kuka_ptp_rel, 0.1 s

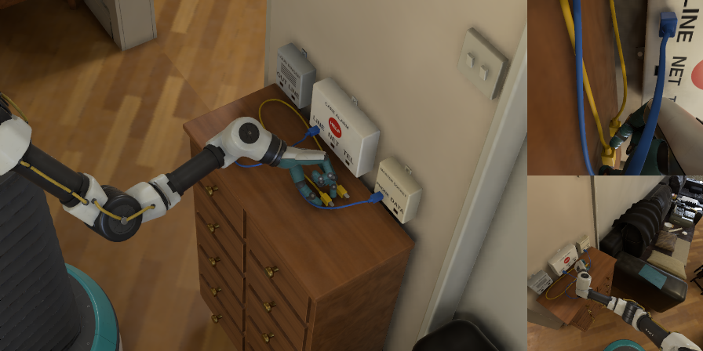R joints 21 31 72 -28 -59 10, 494 -622 13, -20 -75 -63, 94 -33 9, 11, tips 14 29 124, 15 66 125, 6 43 74, -10 40 66, -21 39 59. Torso joints 334. Base. Camera -473 -1175 1511, 49 36 -79, 62 -79 2

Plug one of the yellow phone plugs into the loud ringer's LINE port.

GRIP(9.1)
SET_thumb({thumb_x -0.1, thumb_y 3.1, thumb_z -0.1})
SET_index({index_x 0.1, index_y -2.2, index_z 0.0})
